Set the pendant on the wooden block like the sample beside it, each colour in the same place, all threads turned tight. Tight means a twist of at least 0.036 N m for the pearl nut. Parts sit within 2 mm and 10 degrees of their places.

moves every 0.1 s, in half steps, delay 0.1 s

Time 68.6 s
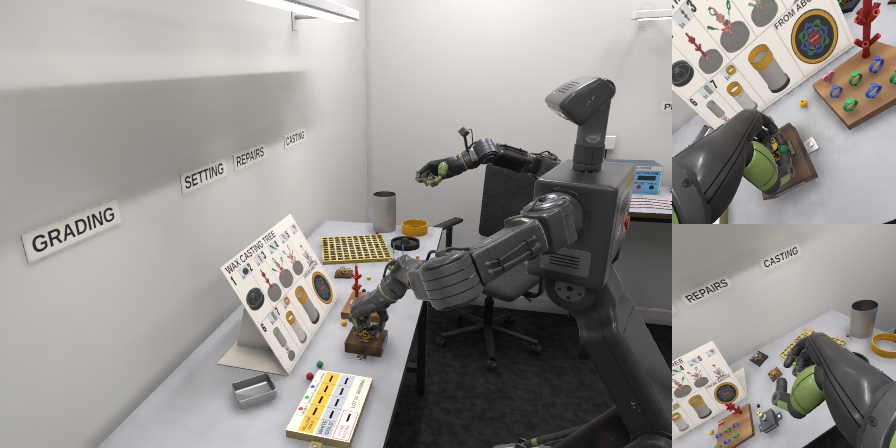C519 R563594624431557455446500584008t518530606i518564607m506543574r490540566l479539559e675591658 L514665523502600507596500473003t518467606i518441608m506456566r490458558l478459552e547591442

Lt500503500
L502498499t500500499i500497499m500500502r500500502l500501502
Li500498500m500500505r500501504l501502503
Lm500500506r500501505l500501502
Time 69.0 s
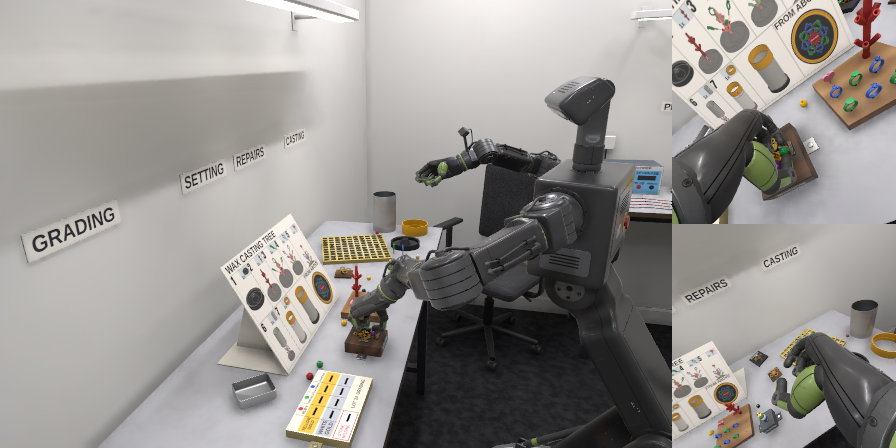C519 R563594624431557455446500584008t518530606i518564607m506543574r490540566l479539559e675591658 L514665523502600507596500473008t518470606i518437608m506456567r490458560l478459554e547591442

Lm500500505r500501505l500500502
Lm500500503r500501503l500500502
Lm500500502r500500502
Lr500500501l500500502
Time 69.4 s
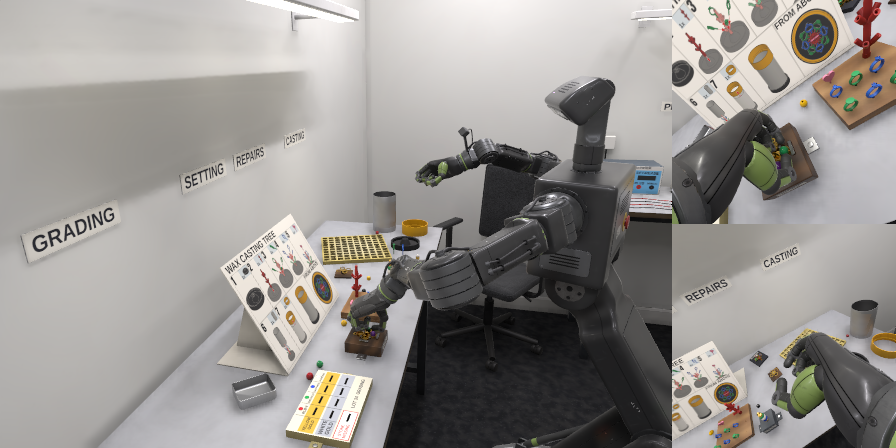C519 R563594624431557455446500584008t518530606i518564607m506543574r490540566l479539559e675591658 L514665523502600507596500473008t518470606i518436608m506457573r490460565l478460557e547591442

L503496503t499503501i499497500
L512482512500502500500l501500502
L525470526t500502500l501500501
L544474548502502499500l501500501
L560484569503502501500l500501501e462510557
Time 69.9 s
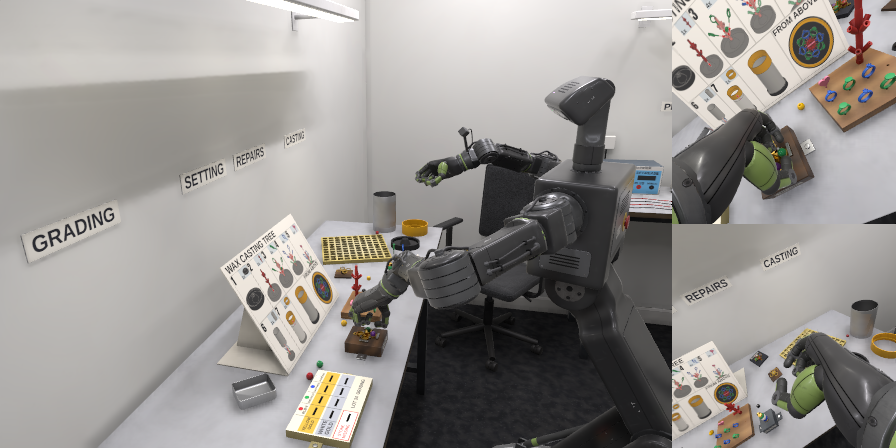C519 R563594624431558455446500584008t518530606i518564607m506543574r490540566l479539559e675591658 L517661527502600507596500472012t517472607i517433608m506456574r490460566l479460559e545591445

L570492580
L571494582502502499500
L573496583
L572496579502502499500e466524604
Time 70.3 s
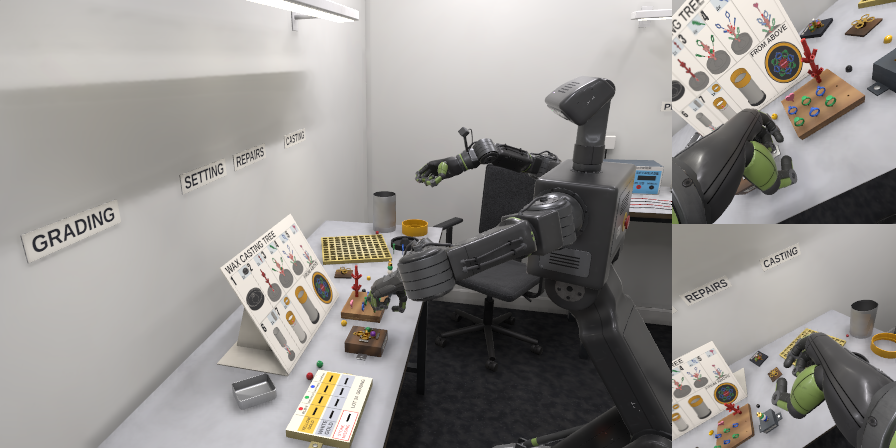C519 R563594624431558455446500584008t518530606i518564607m506543574r490540566l479539559e675591658 L530660542503600509596500471012t517472606i517433608m506456574r490460566l478461560e538594457

L572498581
L570498580503502501500
L567498584
L562498586502502499500e501522616
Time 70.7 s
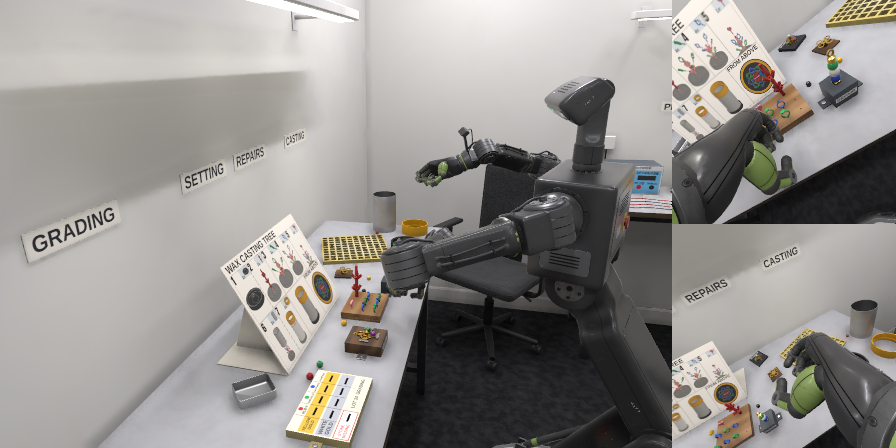C519 R564594624431557455446500584008t518530606i518564607m506543574r490540566l479539559e675591658 L547660562503599510595500470012t517472606i517433608m506456574r490460566l478461560e532602487

L553498592502504499500e508514613
L544498596e514512608
L532498600504502498500e520510596
L521496603504502500500
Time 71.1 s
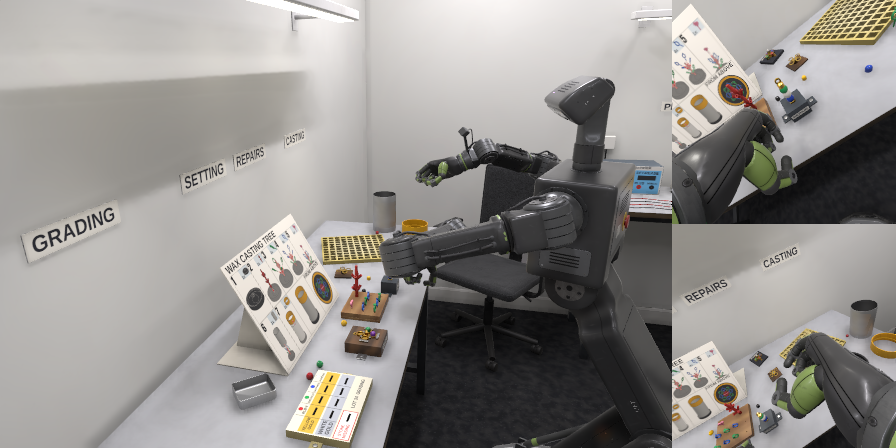C519 R564594624431557455446500584008t518530606i518564607m506543574r490540566l479539559e675591658 L557660583504599511595500468012t517472606i517433608m506456574r490460566l478461560e535605510

L503496602504504500500
L492498603
L480498601504502498500e528492566
L473496600504502500500
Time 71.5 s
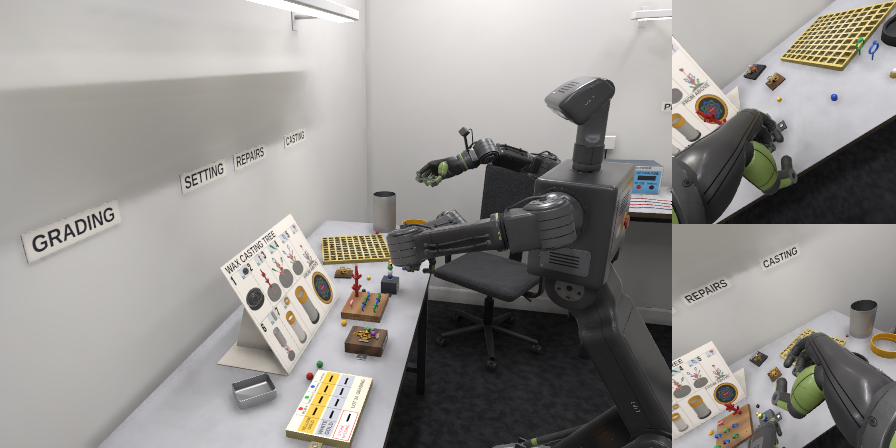C519 R564594624431557455446500584008t518530606i518564607m506543574r490540566l479539559e675591658 L558660603505599512594500466012t517472606i517433608m506456574r490460566l478461560e540606523

L470498597504504500500
L470502593
L475512575504504500500
L481518550506504499500
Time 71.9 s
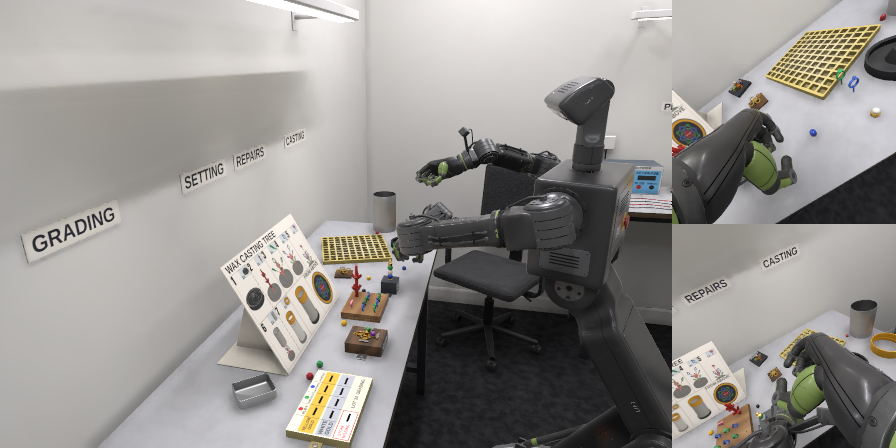C519 R564594624431557455446500584008t518530606i518564607m506543574r490540566l479539559e675591658 L553661625506599514593499464012t517472606i517433608m506456574r490460566l478461560e548605537

L488514523
L493504503
hold
hold
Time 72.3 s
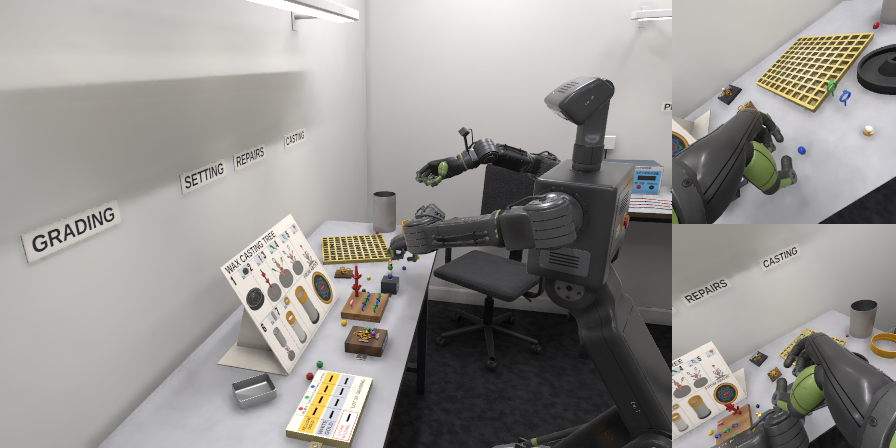C519 R564594624431557455446500584008t518530606i518564607m506543574r490540566l479539559e675591658 L550663632507598516593500463012t517472606i517433608m506456574r490460566l478461560e551606541

L501498497
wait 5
L500498496
L497498495
hold
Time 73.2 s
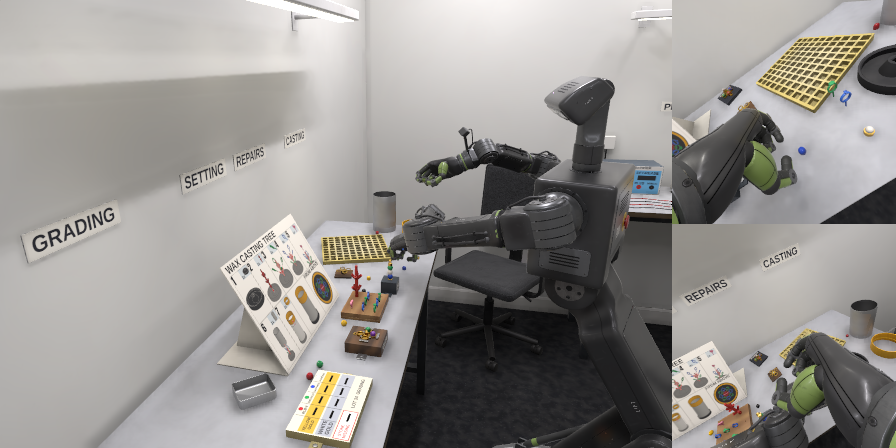C519 R564594624431557455446500584008t518530606i518564607m506543574r490540566l479539559e675591658 L550664632507598516593500463012t517472606i517433608m506456574r490460566l478461560e551606540

hold
hold
L505516511
L509534524e530510528
L510540522
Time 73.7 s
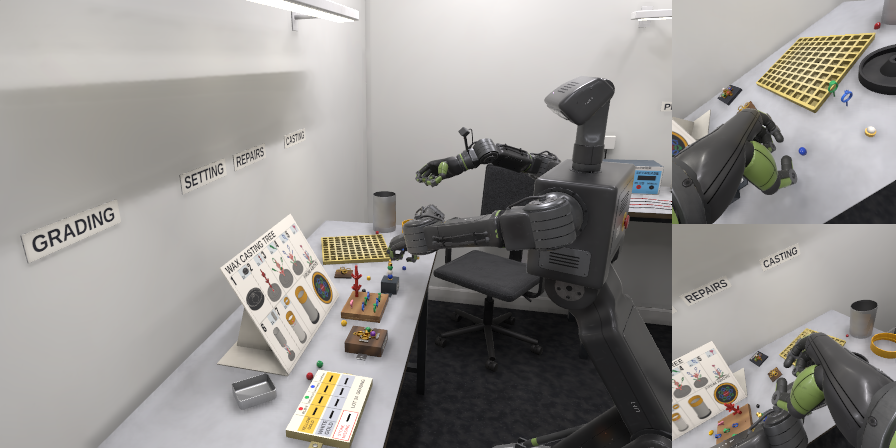C519 R564594624431557455446500584008t518530606i518564607m506543574r490540566l479539559e675591658 L550666634507598516593500463012t517472606i517433608m506456574r490460566l478461560e554608543

L505536511
L503528501
L498516496
L500506496
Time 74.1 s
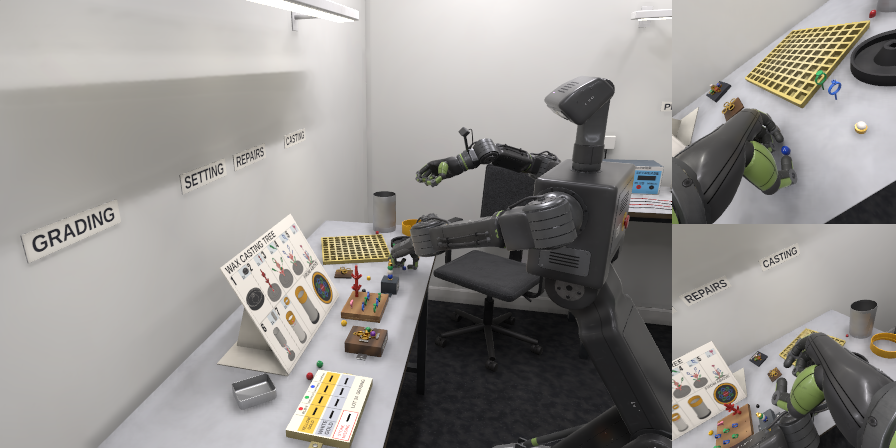C519 R564594625431557455446500584008t518530606i518564607m506543574r490540566l479539559e675591658 L551673637507599516593500463012t517472606i517433608m506456574r490460566l478461560e557610545

hold
hold
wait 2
L501502497
L501504497i500500499
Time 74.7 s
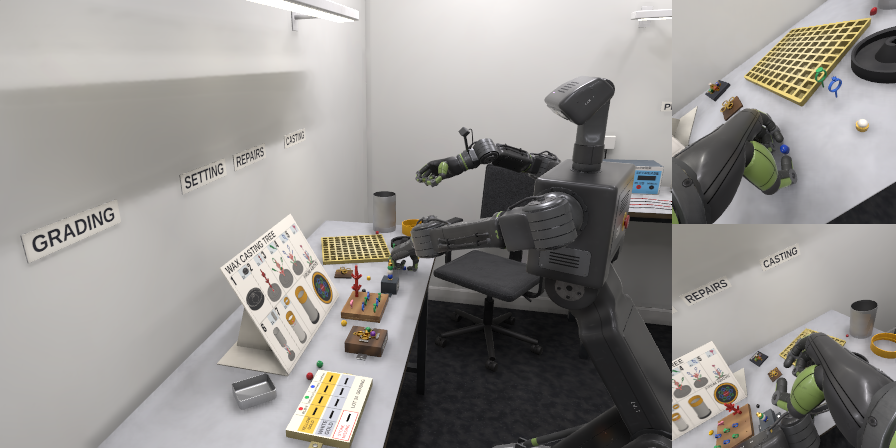C519 R564594624431557455446500584008t518530606i518564607m506543574r490540566l479539559e675591658 L551674637507598516593500463012t517472606i517434608m506456574r490460566l478461560e557611545

hold
Lt500501501
hold
hold
Li500500501
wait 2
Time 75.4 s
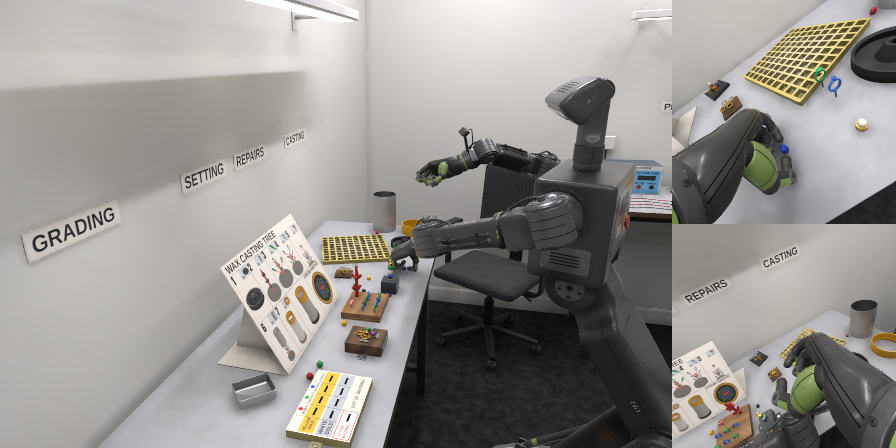C519 R564594624431557455446500584008t518530606i518564607m506543574r490540566l479539559e675591658 L551674637507598516593500463012t517472606i517434608m506456574r490460566l478461560e558611545

L499500498t500502502
L500496500t500496501i500505500
hold
Lt500495500i500505500
Li500505500
Lt500498500i501505500
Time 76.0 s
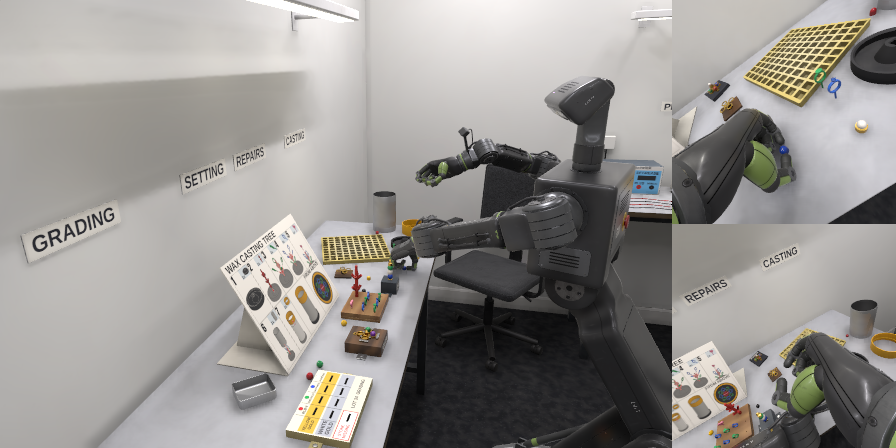C519 R564594624431557455446500584008t518530606i518564607m506543574r490540566l479539559e675591658 L551674637507598516593500463006t517469607i518438608m506456574r490460566l478461560e558611545

Lt500498500i501505500
Lt500502499i500501499
Lt500499498i500502498m500500499r500500499l501499499
L501496497t501497497i501504497m500500497r500500497l501500497
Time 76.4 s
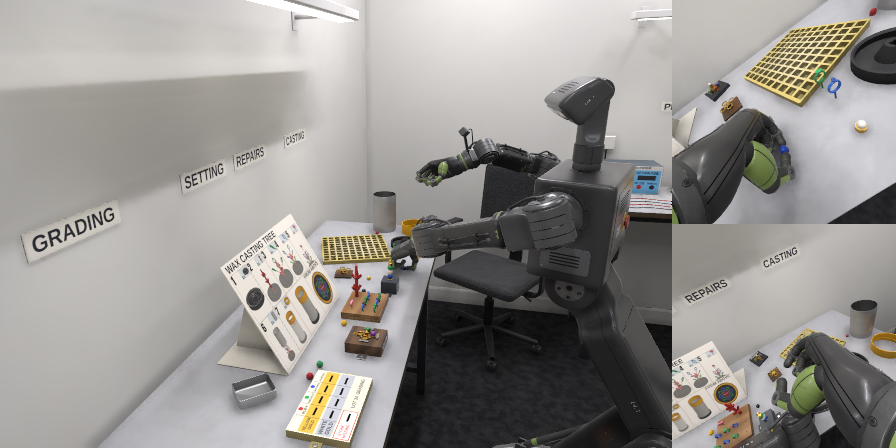C519 R564594624431557455446500584008t518530606i518564607m506543574r490540566l479539559e675591658 L551674637507598516593500463004t517468606i518442608m506456574r490460566l478461560e558611545

L501492497t501496498i501503498
L500482496t501496499i501504499m500500497r500500497l501500497
L498462490t500497499m500500497r500500497l501500497
L495442485503500501500m500500497
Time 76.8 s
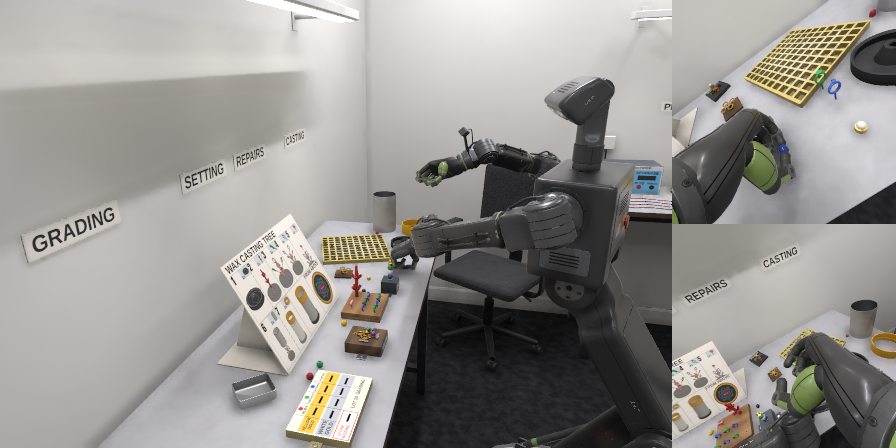C519 R564594624431557455446500584008t518530606i518564607m506543574r490540566l479539559e675591658 L551673637507598516593500463002t518467605i519442607m506456571r490460563l479461557e557610545

L492422473512500497500m500500497r500500497l500500498e454466466
L489406461522500490500
L486398451535498484500m500500497r500499497l500499498
L484398446545498479500
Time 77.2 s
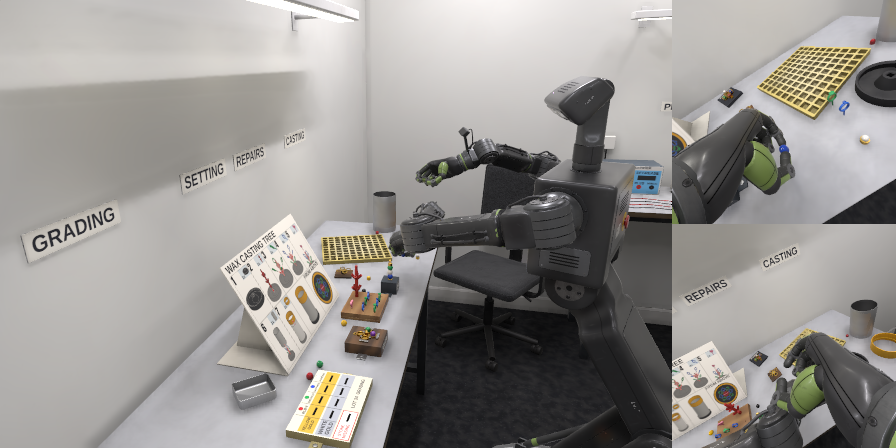C519 R564594624431557455446500584008t518530606i518564607m506543574r490540566l479539559e675591658 L549654631511596528593500463002t518466606i519442608m506456567r490460559l479461554e544603532

L479416430554498478500m500500497l500499498
L474434415557498476500m500499498r499499498e455526349
L471460403554498478500e474532343
L469478398546498481500e494534342
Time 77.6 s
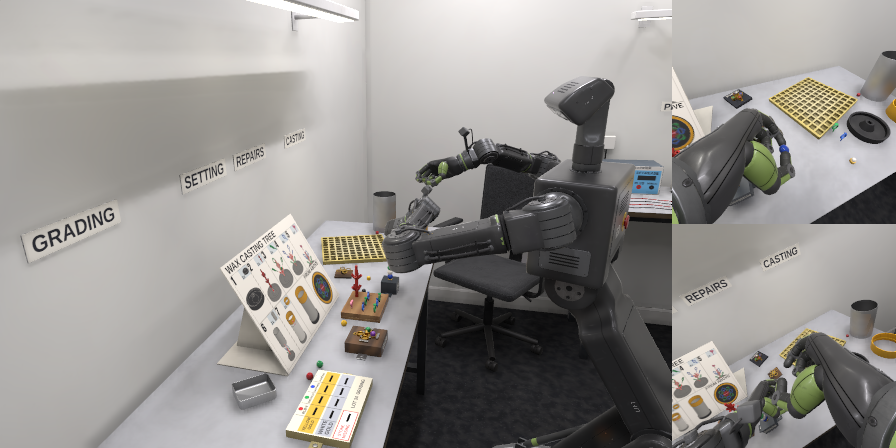C519 R564594624431557455446500584008t518530606i518564607m506543574r490540566l479539559e675591658 L545637617523575562594500465002t518466606i519442608m506456564r490459557l479460552e534608501

L470490395534500487500i500505497m500499499r500498499l500499499e506520354
L469494398523500492500e512502369
L469498398511498495500e516486382
L469498398e521472392
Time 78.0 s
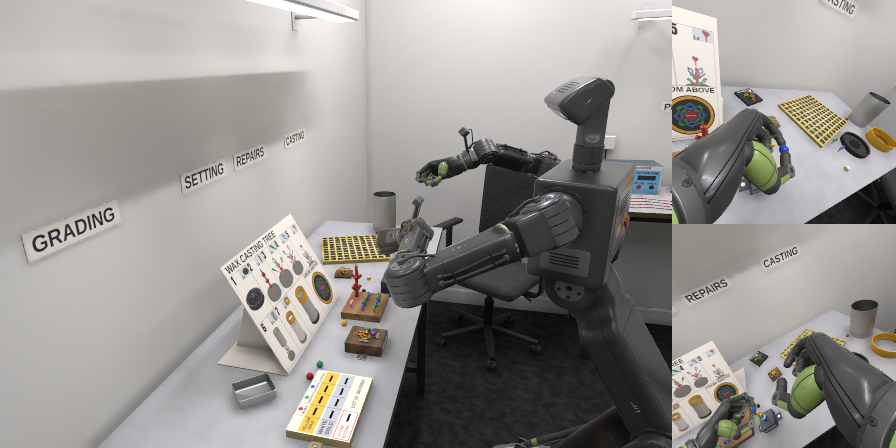C519 R564594624431557455446500584008t518530606i518564607m506543574r490540566l479539559e675591658 L538634595527557577594500466003t518466606i518442608m506455563r490457556l478459551e536609472

L469498400500498500500e524460399
L468498400
L469500398494498501500
L468500396488496503500
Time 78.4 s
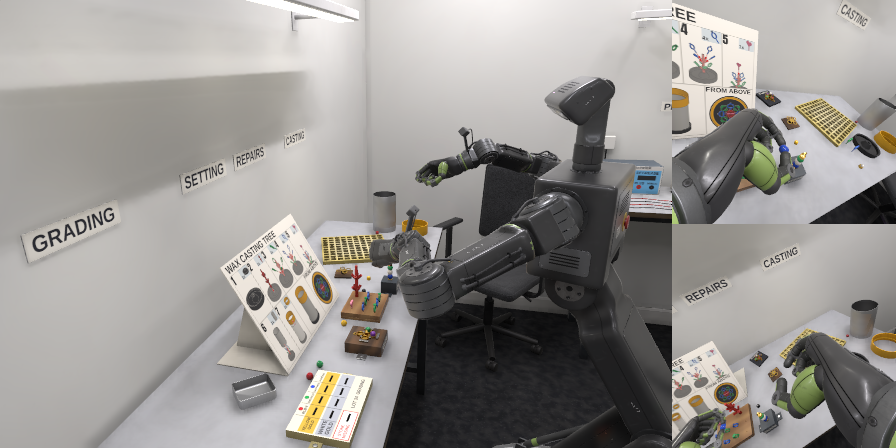C519 R564594624431557455446500584008t518530606i518564607m506543574r490540566l479539559e675591658 L530634574526558577595500468003t518466606i518442608m506455563r490457556l478459551e543600450

L469502398475498507500
L468504400464498512500
L468506402452498515500
L470508401444498517500
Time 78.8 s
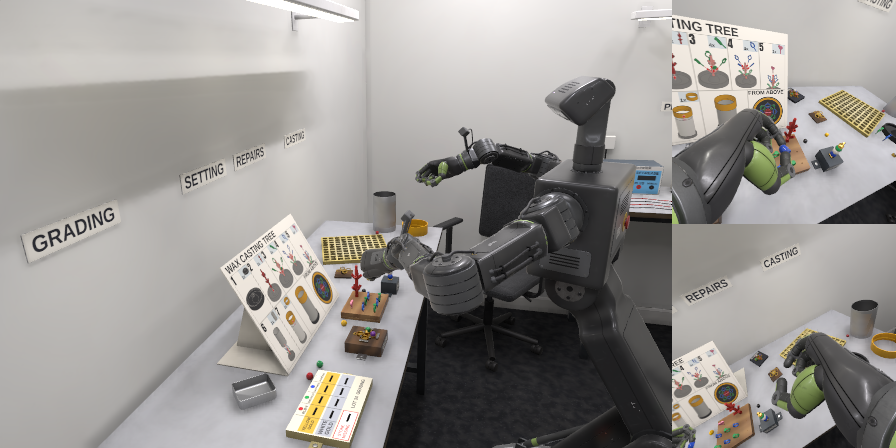C519 R563594624431557455446500584008t518530606i518564607m506543574r490540566l479539559e675591658 L523635551520574564596500470003t518466606i518442608m506455563r490457556l478459551e551589437

L470512401439500517500
L470518401438498519500
L472536410442498518500
L477556420448498515500
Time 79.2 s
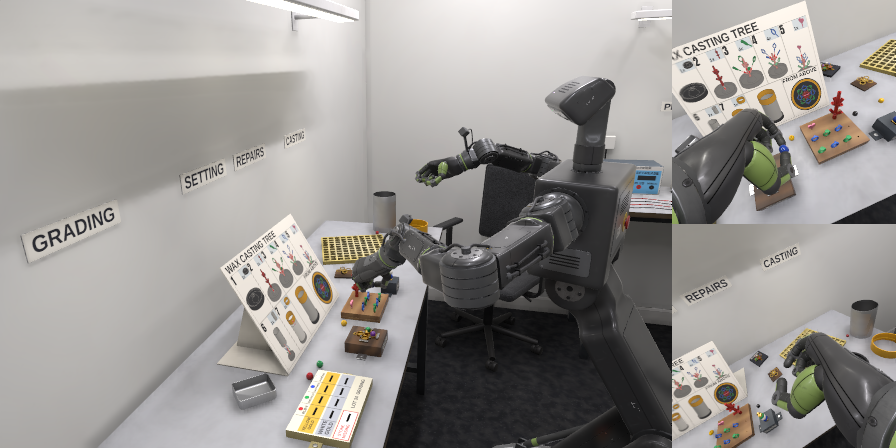C519 R563594624431557455446500584008t518530606i518564607m506543574r490540566l479539559e675591658 L516640528508596527596500472003t518466606i518442608m506455563r490457556l478459551e554586434

L481576440458498513500
L488580459467500511500
L494568472481500507500
L498548486
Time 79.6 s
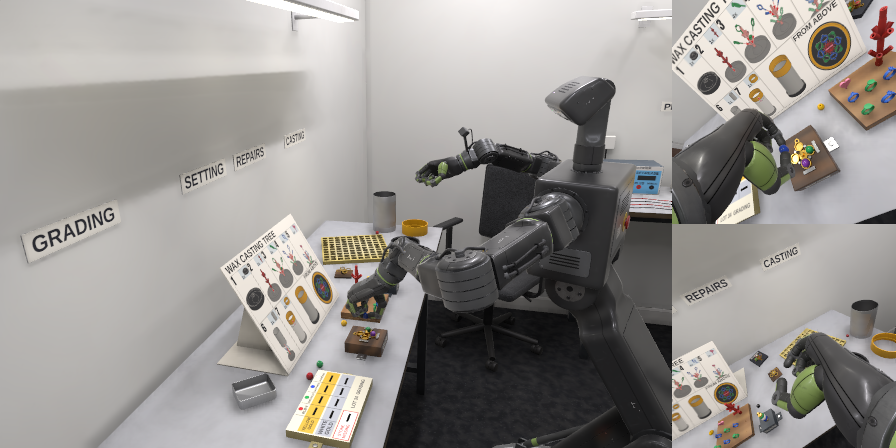C519 R563594624431558455446500584008t518530606i518564607m506543574r490540566l479539559e675591658 L511657515500600498596500472003t518466606i518442608m506455563r490457556l478459551e552590436

L501524493498498501500
hold
hold
hold
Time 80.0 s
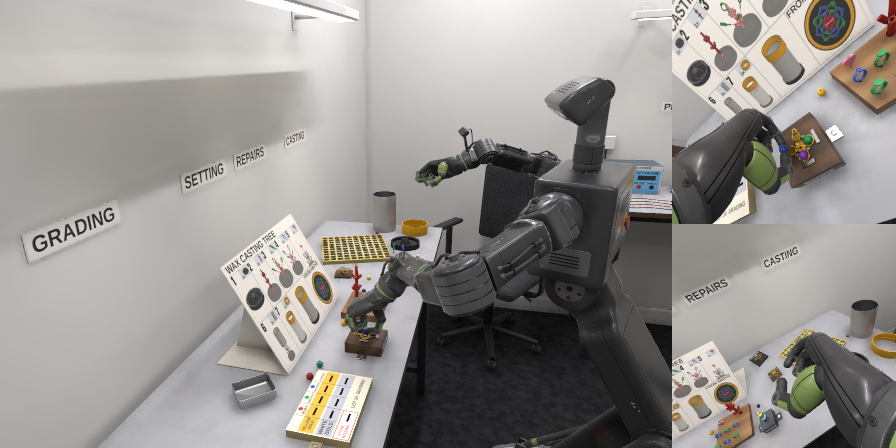C519 R563594624431557455446500584008t518530606i518564607m506543574r490540566l479539559e675591658 L511661514499600497596500473003t518466606i518442608m506455563r490457556l478459551e552591437

hold
hold
L502496504
hold
Lt499498499i501506497
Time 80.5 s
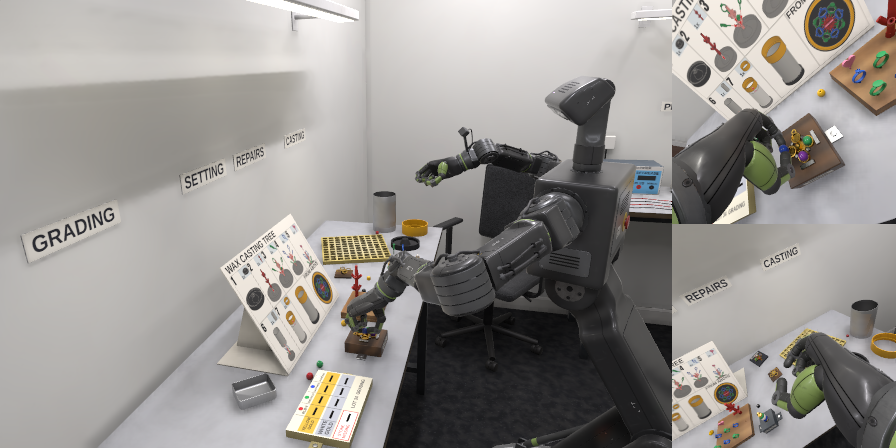C519 R563594624431557455446500584008t518530606i518564607m506543574r490540566l479539559e675591658 L511661514499600497596500473003t518466606i518442608m506455563r490457556l478459551e551591437

L503498501
hold
hold
hold
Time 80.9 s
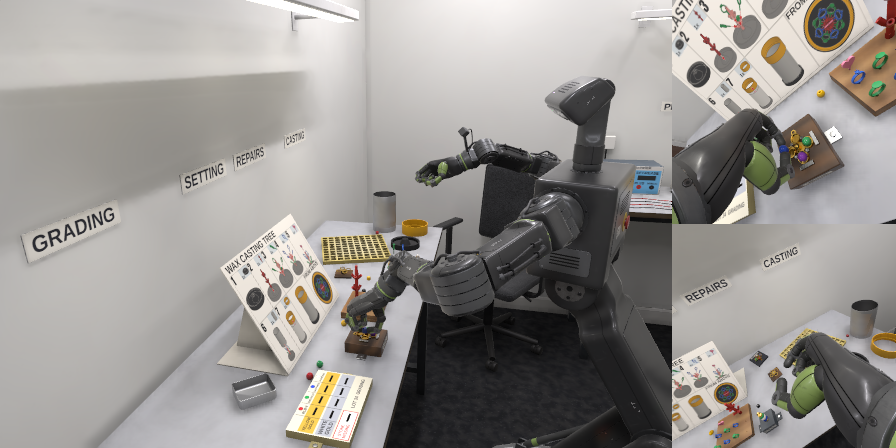C519 R563594624431557455446500584008t518530606i518564607m506543574r490540566l479539559e675591658 L511661515499600497596500473003t517466606i518442608m506455563r490457556l478459551e551591437

hold
Lt500499499i501505497
Lt500501500i501503498m500501502r500501501l500500501
Lm500501503r500501503l501501502
Lm500501504r500501503l501501503
Lt500499500r500501503
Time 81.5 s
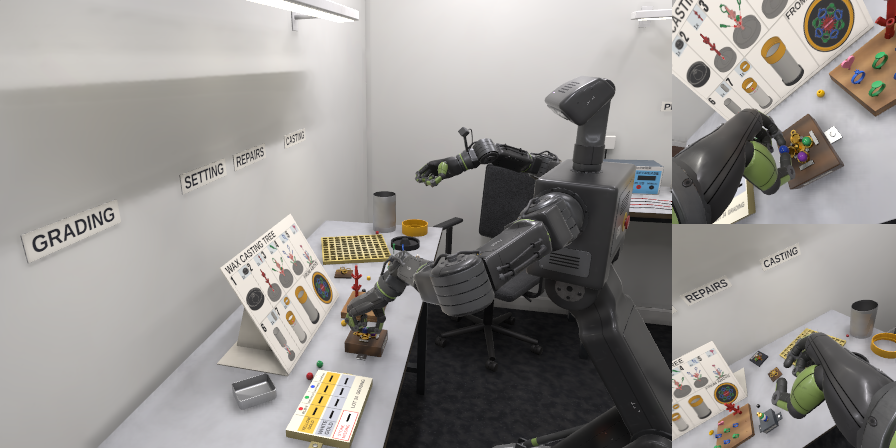C519 R563594624431557455446500584008t518530606i518564607m506543574r490540566l479539559e675591658 L511661515499600497596500473004t517468606i519442607m506456565r490458558l479459553e551591437

hold
L502500499
L501506497
L503512497t500498499m500500501l500500501
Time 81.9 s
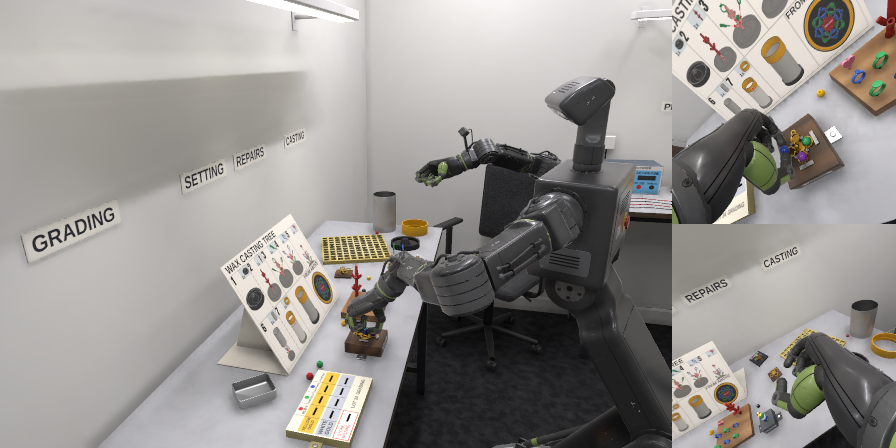C519 R563594624431557455446500584008t518530606i518564607m506543574r490540566l479539559e675591658 L511662514499600497596500473003t517467607i519443607m506456567r490459560l479460554e551591437

L504512498
L503510501
L502506499
L503504501
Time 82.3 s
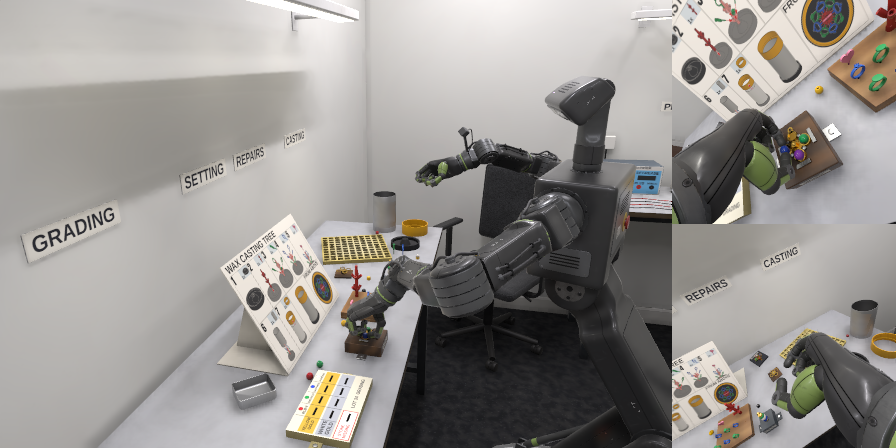C519 R563594624431557455446500584008t518530606i518564607m506543574r490540566l479539559e675591658 L511665514499600497596500473003t517467607i519443607m506456568r490459560l478460555e551592438

L503500503
L504500505
hold
L503498503506500499500
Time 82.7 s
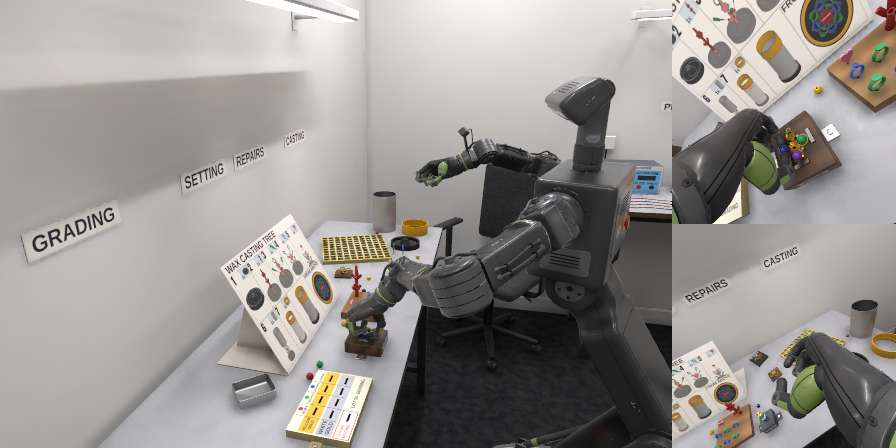C519 R563594624431557455446500584008t518530606i518564607m506543574r490540566l479539559e675591658 L511665515499600497596500473003t517467607i519442607m506456568r490459560l478460555e551592438

L503498501518500496500t501498499i500504499
L503498497518500496500t501499499i500502499
L503498497510500498500t499500500i501500500
Lt499502501i500498500
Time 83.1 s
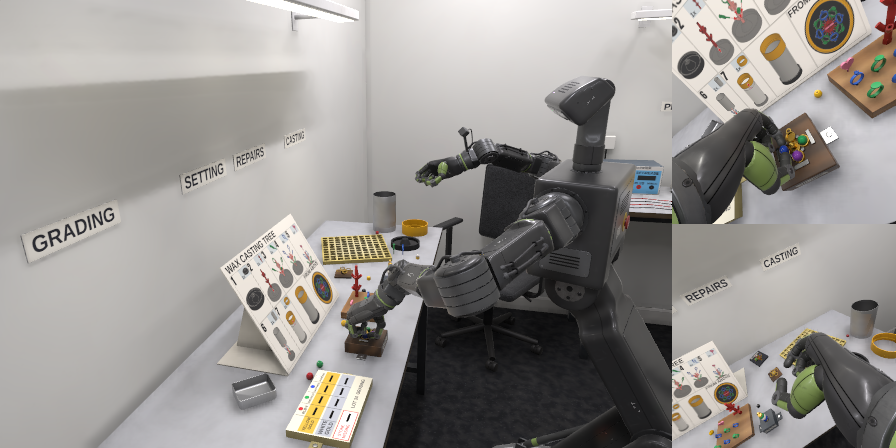C519 R563594624431557455446500584008t518530606i518564607m506543574r490540566l479539559e675591658 L511665515501600506596500473003t517467607i518442608m506456568r490459560l478460555e553590435

Lt500504500i500496500
Lt500504500
Lt500502500
Li499498500m500501503r500500502l500500502
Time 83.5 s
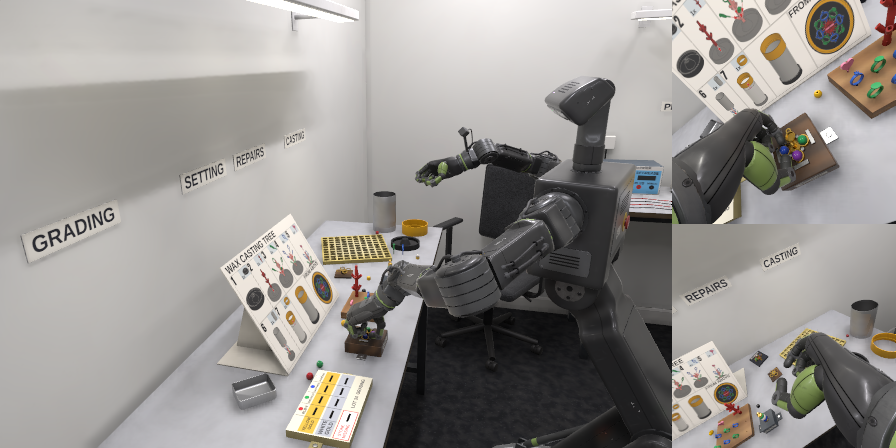C519 R563594624431557455446500584008t518530606i518564607m506543574r490540566l479539559e675591658 L511665515502600507596500473008t517470607i519438608m506456568r490459560l478460555e553590435

Lt500499500m500501505r500501504l501502503
Lt501499500m500500505r500501505
Lr500501503l501501503
Lm500500502r500500502
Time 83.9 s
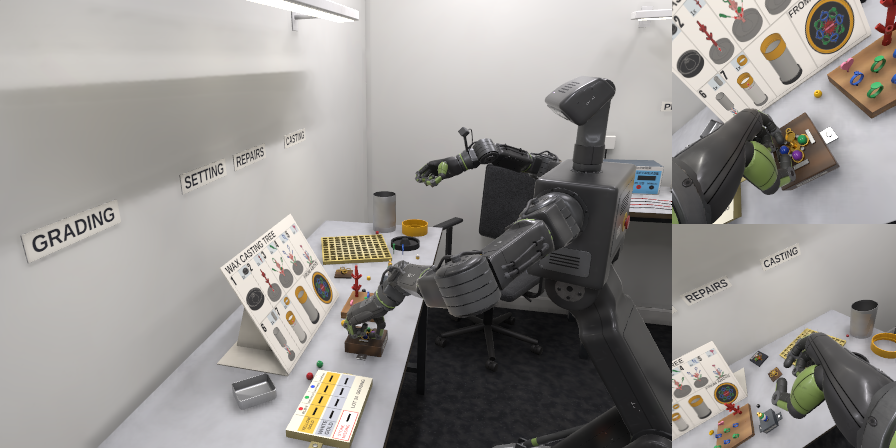C519 R563594624431557455446500584008t518530606i518564607m506543574r490540566l479539559e675591658 L511665515502600507596500473008t517469607i518436608m506456573r490460565l479462558e553590435

hold
Lr500500501
hold
hold
L502500499
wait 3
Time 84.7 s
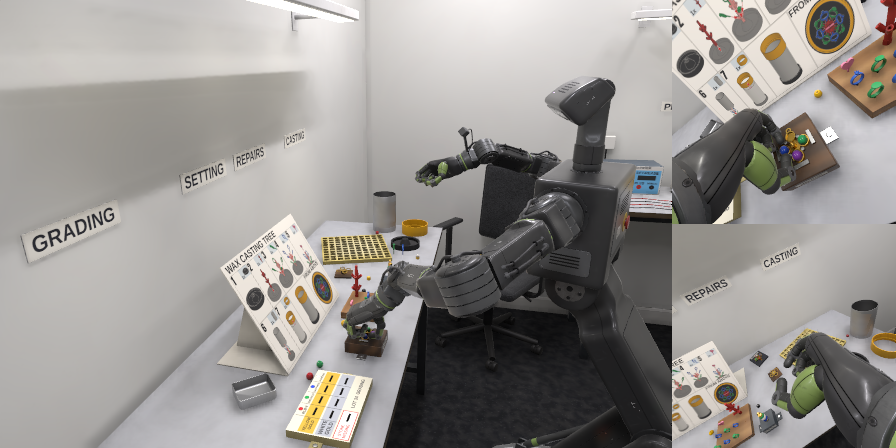C519 R563594624431557455446500584008t518530606i518564607m506543574r490540566l479539559e675591658 L511665515502600507596500473007t518469607i518437607m506457574r490460566l479461559e553590435

L504472505500502500500t500503500i500496501
L503442512502502499500
L502418523502502499500
L501406537502504499500i499500500
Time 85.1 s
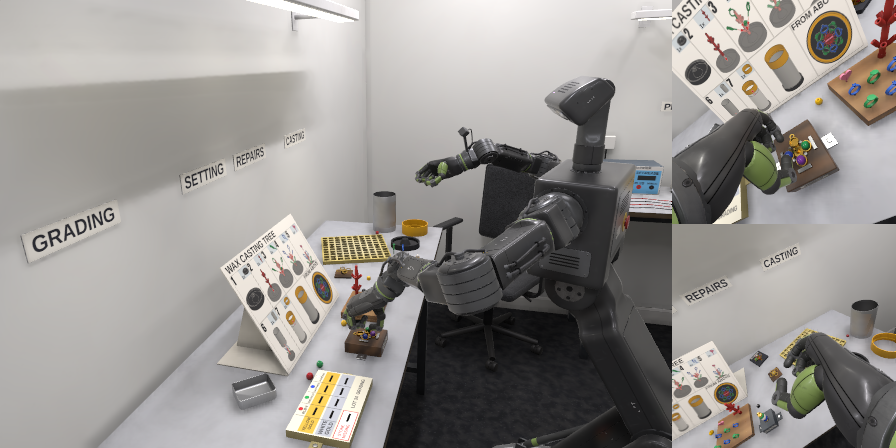C519 R563594624431558455446500584008t518530606i518564607m506543574r490540566l479539559e675591658 L511655517502600508596500472012t517472607i518433608m506457574r490460566l479461559e554588435

L501400546504506498500
L503402554504506498500e471494529
L504416566504506498500
L503434582505508497500
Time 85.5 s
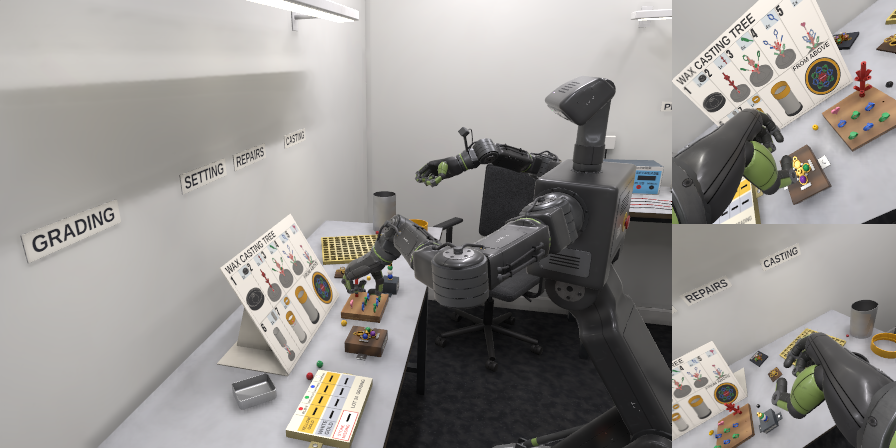C519 R563594624431557455446500584008t518530606i518564607m506543574r490540566l479539559e675591658 L512635529503599510595500468012t518472607i517433608m506457574r490460566l479461559e548588441

L504462595506510495500
L505482606507510497500
L505494608507510497500
L505496608508510498500
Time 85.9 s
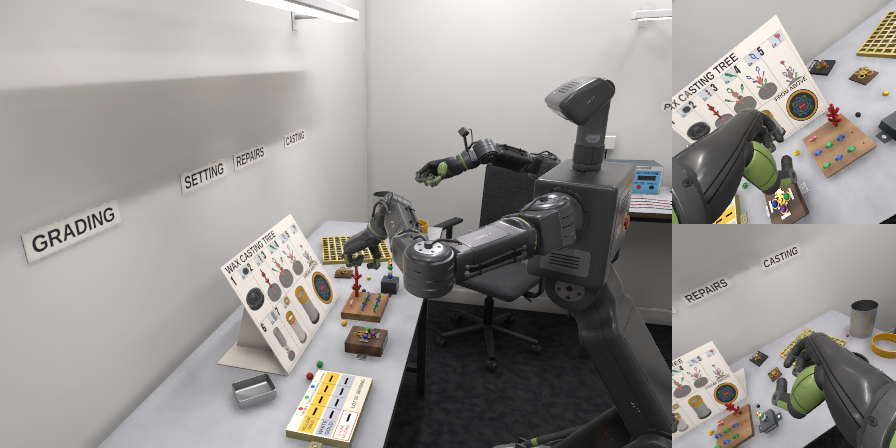C519 R563594624431558455446500584008t518530606i518564607m506543574r490540566l479539559e675591658 L512630548507599514592499462012t518472607i517433608m506457574r490460566l479461559e540590453

L504498608508510498500e467510592
L505498606508510498500e474506591
L505498606507510497500
L505498608507510497500
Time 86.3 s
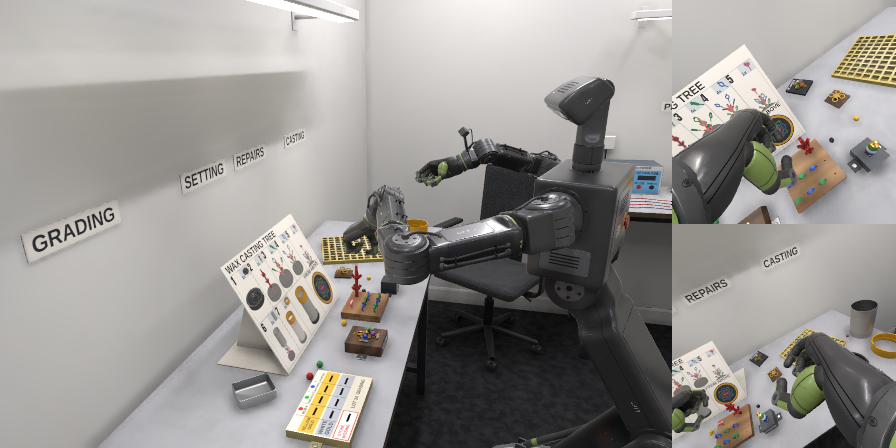C519 R563594624431558455446500584008t518530606i518564607m506543574r490540566l479539559e675591658 L513630572511598518589498455012t518472607i517433608m506457574r490460566l479461559e532593473

L504496608508510498500
L503498607508510498500
L505498606508510498500
L504502604508508498500e510504594
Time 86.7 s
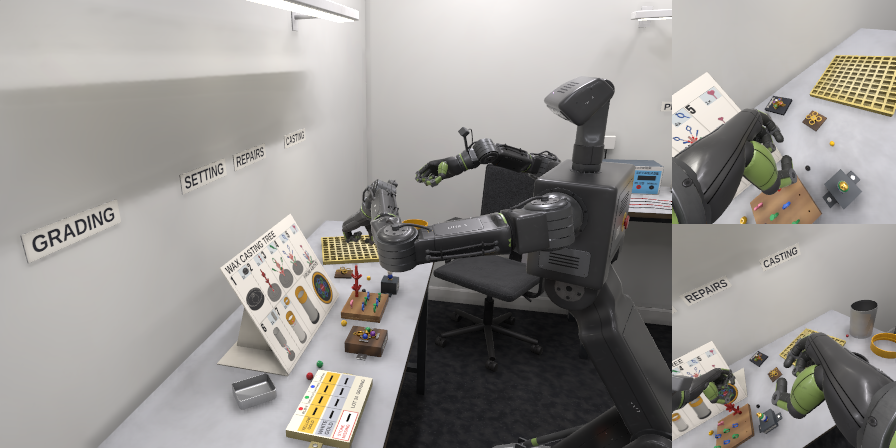C519 R563594624431557455446500584008t518530606i518564607m506543574r490540566l479539559e675591658 L513630599516596523585498447012t518472607i517433608m506457574r490460566l479461559e531595498

L503520598508508498500e515506586
L503542589508508498500
L502568572506506499500
L500586553504504500500
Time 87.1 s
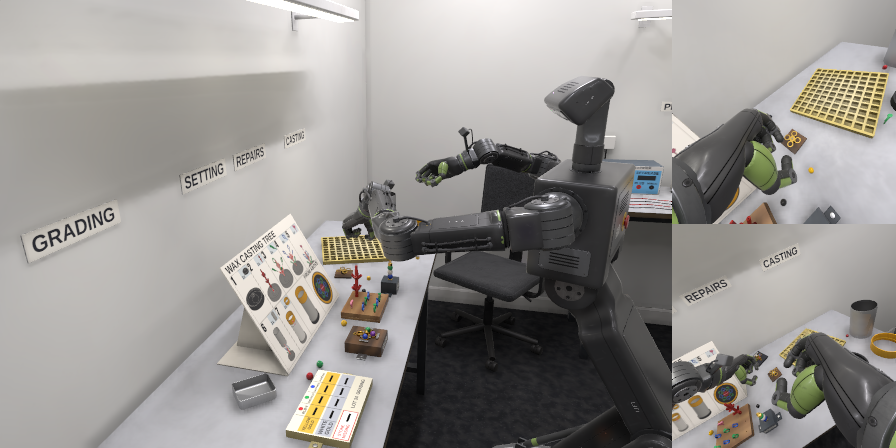C519 R564594624431557455446500584008t518530606i518564607m506543574r490540566l479539559e675591658 L514639619519595526582499442012t518472607i517433608m506457574r490460566l479461559e535599515

L500598539504504500500
L501596535
L502584528502502499500
L500564520
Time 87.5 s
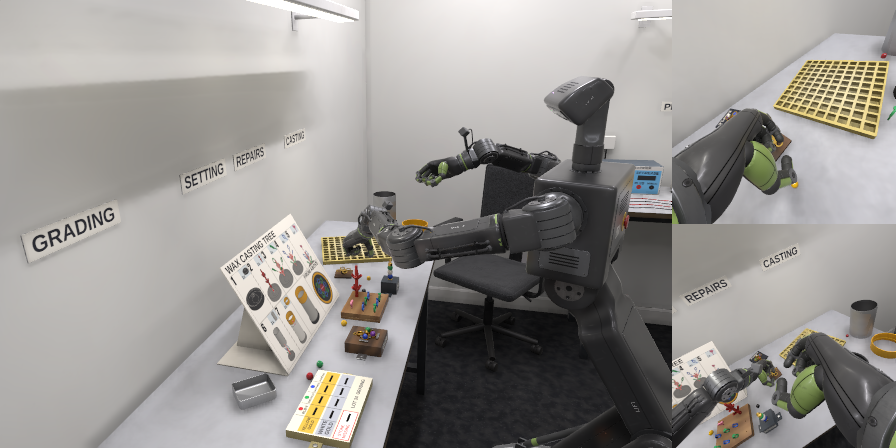C519 R564594624431557455446500584008t518530606i518564607m506543574r490540566l479539559e675591658 L514659628521594527580499440012t518472607i517433608m506457574r490460566l479461559e542608525

L500536509503500501500
hold
hold
hold
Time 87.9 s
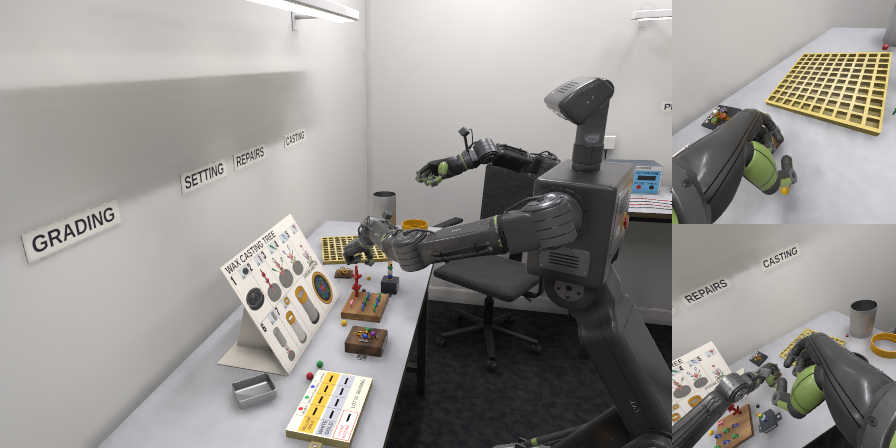C519 R564594624431557455446500584008t518530606i518564607m506543574r490540566l479539559e675591658 L514664629521594528580500440012t518472607i517433608m506457574r490460566l479461559e544611527

L500498496
hold
L500498496
L499498494
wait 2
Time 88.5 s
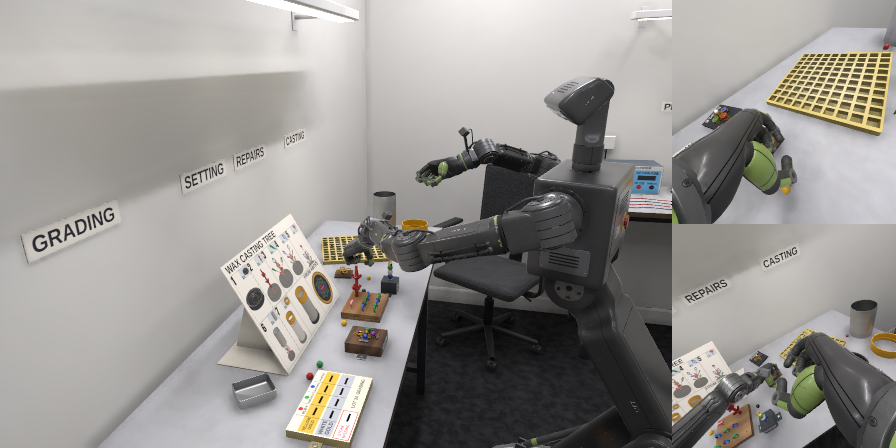C519 R564594624431557455446500584008t518530606i518564607m506543574r490540566l479539559e675591658 L514664629520594528580500440012t518472607i517433608m506457574r490460566l479461559e543611526

hold
B501498500
B504492500
B508484500
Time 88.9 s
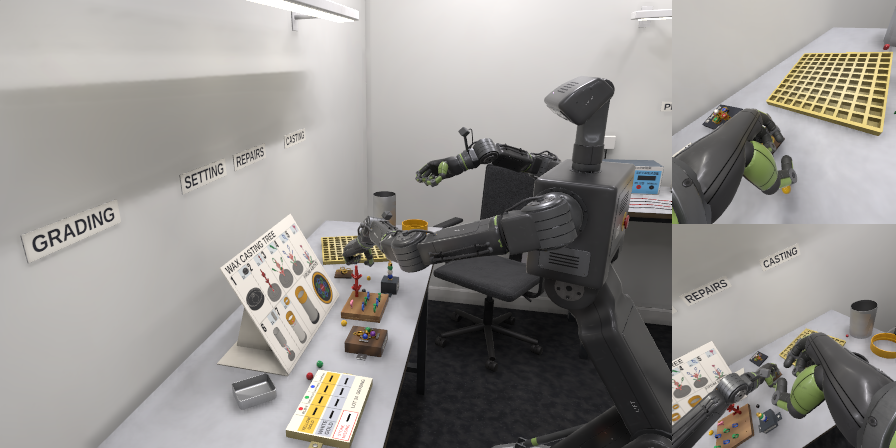C519 R564593625431558456446500584008t518530606i518564607m506543574r490540566l479539559e676591659 L514664630521594528580500440012t518472607i517433608m506457574r490460566l479461559e544611528

B512476500
B516467500
B520460500
B524454500
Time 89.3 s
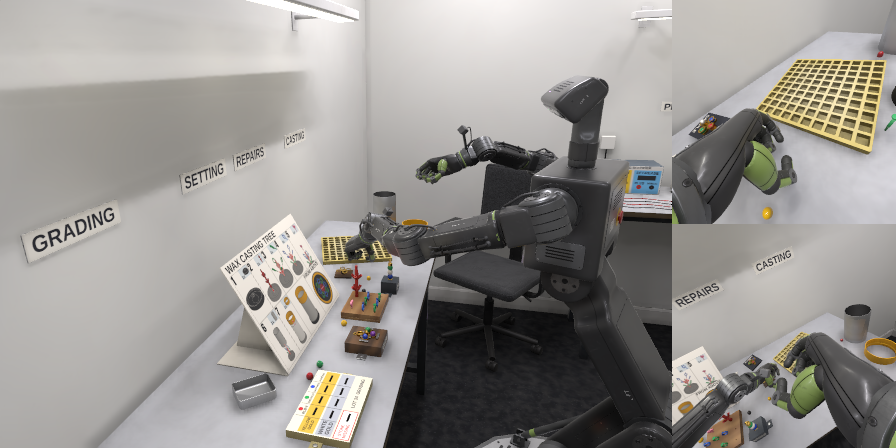C519 R566594640431558455446500584008t518530606i518564607m506543574r490540566l479539559e678591674 L517664644521594528580500440012t518472607i517433608m506457574r490460566l479461559e547611543

B526449500
B528445501
B529442501
B530440500
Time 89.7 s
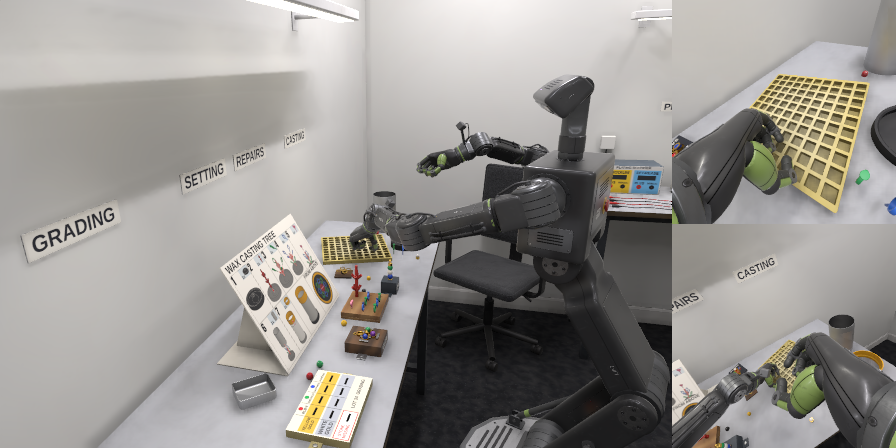C519 R570594662431557455446500584008t518530606i518564607m506543574r490540566l479539559e681591692 L521664667520594528580500440012t518472607i517433608m506457574r490460566l479461559e550611561

B530439500
B530440500
B530442500
B528446500
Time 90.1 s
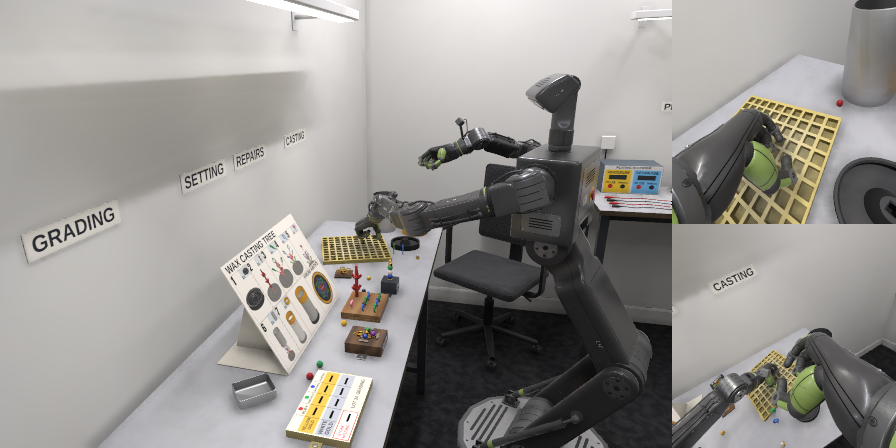C519 R577594695431557455446500584008t518530606i518564607m506543574r490540566l479539559e688591728 L527664699520594528580500440012t518472607i517433608m506457574r490460566l479461559e556611597

B525450500
B523455501
B520460501
B516467500
